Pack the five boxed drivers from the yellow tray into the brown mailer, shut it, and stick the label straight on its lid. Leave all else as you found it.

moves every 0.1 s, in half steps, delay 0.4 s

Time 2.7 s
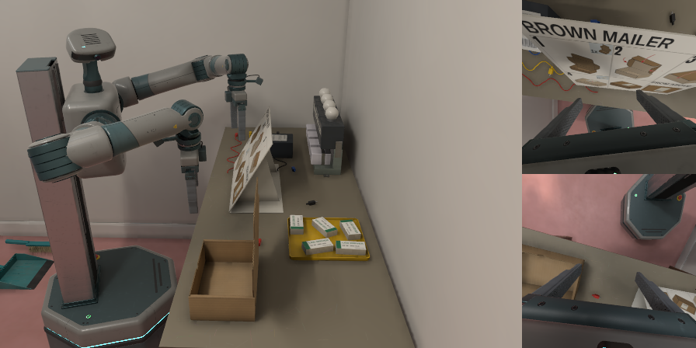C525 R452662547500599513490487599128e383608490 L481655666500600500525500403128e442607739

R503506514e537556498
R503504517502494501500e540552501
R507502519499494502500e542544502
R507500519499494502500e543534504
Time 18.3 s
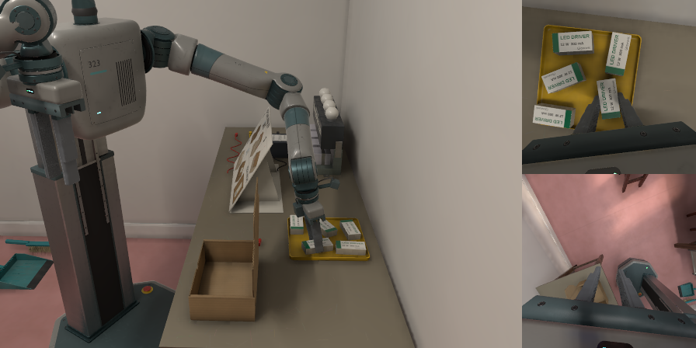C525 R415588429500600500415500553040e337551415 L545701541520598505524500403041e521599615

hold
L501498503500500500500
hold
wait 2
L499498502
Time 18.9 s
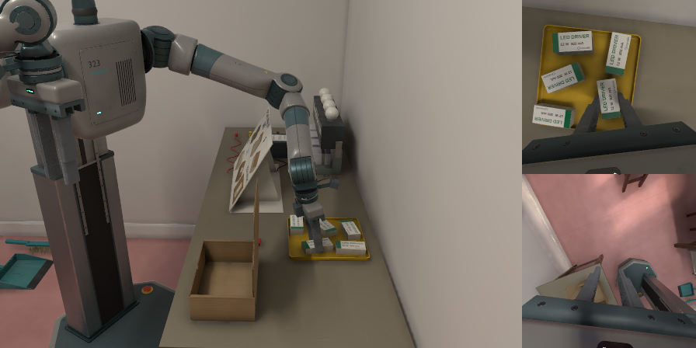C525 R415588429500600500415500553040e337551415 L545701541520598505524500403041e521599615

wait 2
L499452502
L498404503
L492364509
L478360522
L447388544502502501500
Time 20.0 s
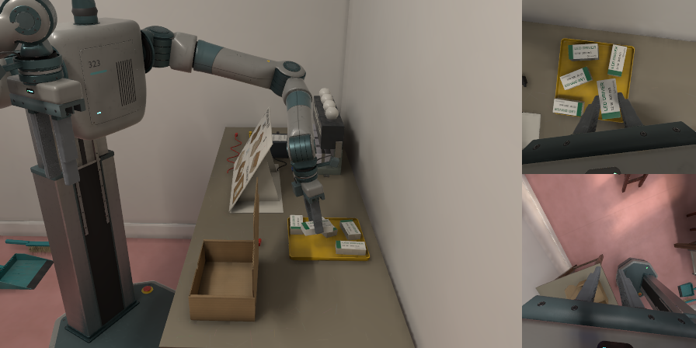C525 R415588429500600500415500553040e337551415 L543680543521598504524499403041e524587622

L360500573501508503500
L354502557502508501500e493520517
L348502540502508501500e496526492
L347502520502508501500e498532460
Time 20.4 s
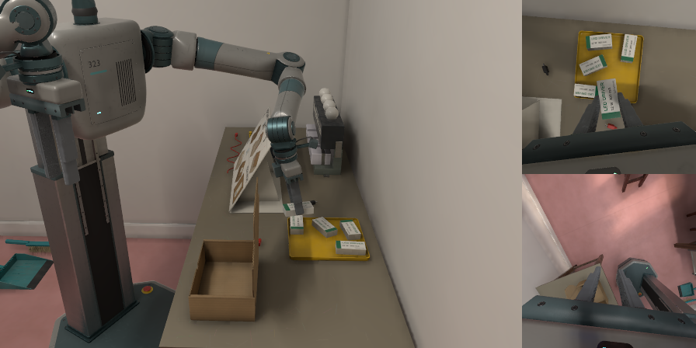C525 R415588429500600500415500553040e337551415 L523674557521598503519499402041e524585635

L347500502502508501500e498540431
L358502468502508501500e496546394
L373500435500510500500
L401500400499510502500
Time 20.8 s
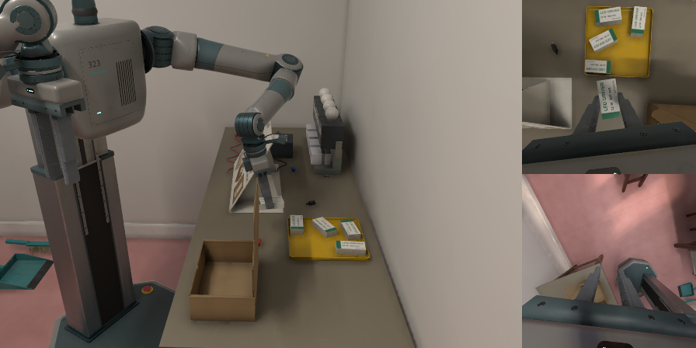C525 R415588429500600500415500553040e337551415 L503675563521598503515499401041e523589636

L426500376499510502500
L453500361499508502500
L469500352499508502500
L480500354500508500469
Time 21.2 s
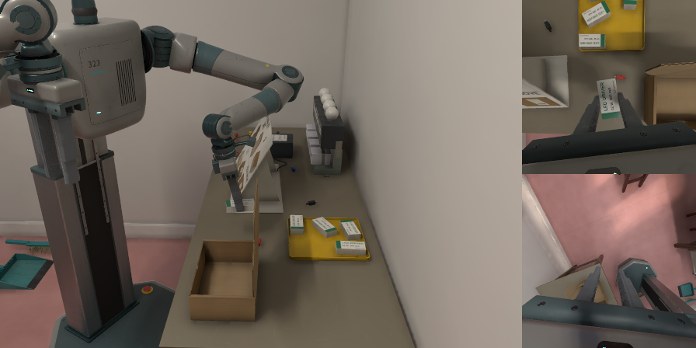C525 R415588429500600500415500553040e337551415 L482675555521598502510500400041e522596617

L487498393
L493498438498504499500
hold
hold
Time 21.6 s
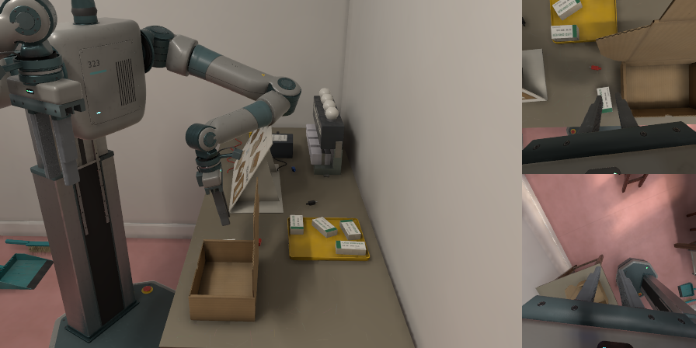C525 R415588429500600500415500553040e337551415 L476676532521598502506501400029e517598594

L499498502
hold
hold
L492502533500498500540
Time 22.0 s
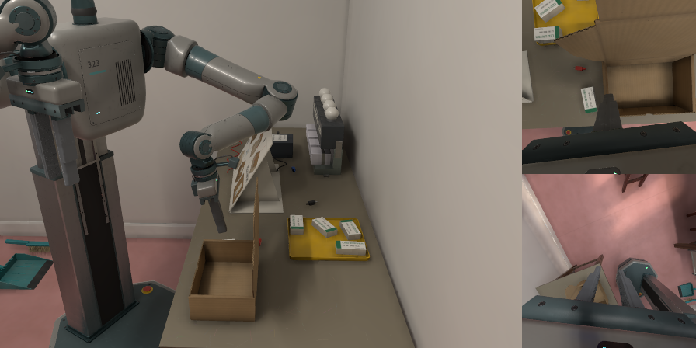C525 R415588429500600500415500553040e337551415 L475675524521598501504500400000e515598587

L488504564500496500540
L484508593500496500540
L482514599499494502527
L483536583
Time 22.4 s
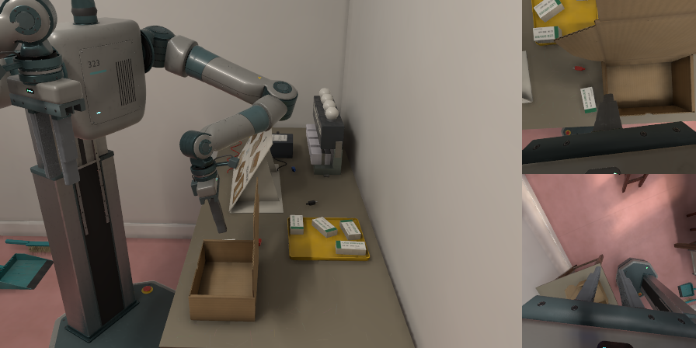C525 R415588429500600500415500553040e337551415 L475675524521598501504500400000e516598588

L488560562
L493582536
L495594518
L499600509
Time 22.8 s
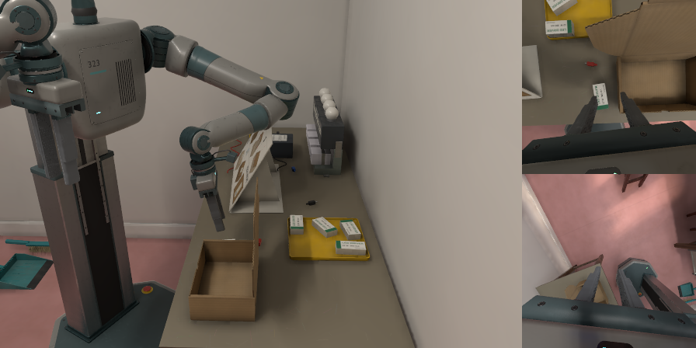C525 R415588429500600500415500553040e337551415 L472678538521598501507500400055e517601598

L498598506
L499576504
L499548502
L499522502498500499500
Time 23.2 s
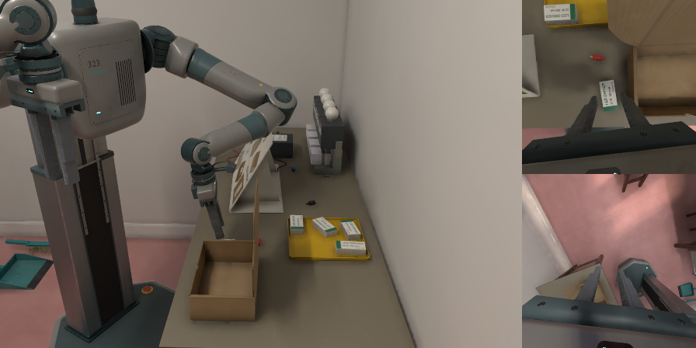C525 R415588429500600500415500553040e337551415 L471692542520598502507500400055e515609602

hold
hold
L501500503500500500460
L501498503500500500460
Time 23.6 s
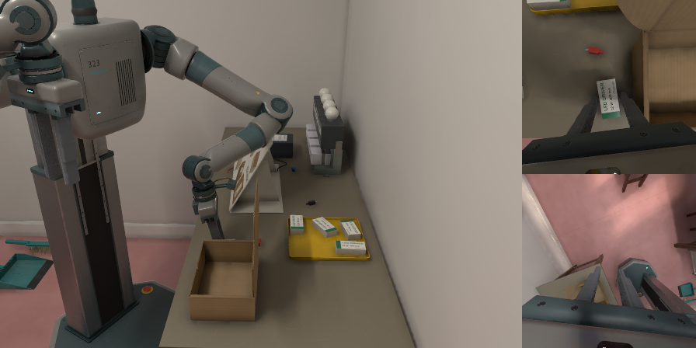C525 R415588429500600500415500553040e337551415 L471702543520598502507500400055e512614603

L501498503500500500460
L499498502500500500490
L499498502500500500490
L499498502500500500490
